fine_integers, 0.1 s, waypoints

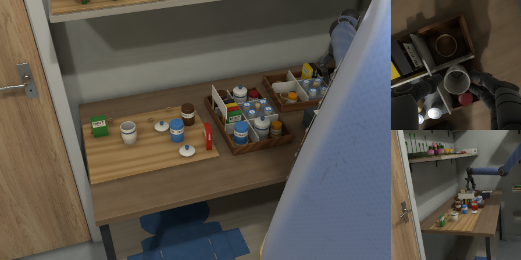R 446 -1048 73, 0 1 -100, -92 -40 0, 58, tips 0 -41 177, 15 39 178, -15 39 178. Base. Camera 2 521 1021, 48 -62 -63, -80 -60 -2
44570,-104816,7348,-26241,17198,95,5762,0,-4073,17655,1517,3938,17814,-1517,3940,17802,0,0,0

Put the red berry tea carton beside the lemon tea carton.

44609,-104639,9638,-26232,17193,-136,5735,0,-4019,17658,1517,3970,17816,-1517,3978,17805,-19,-9,0
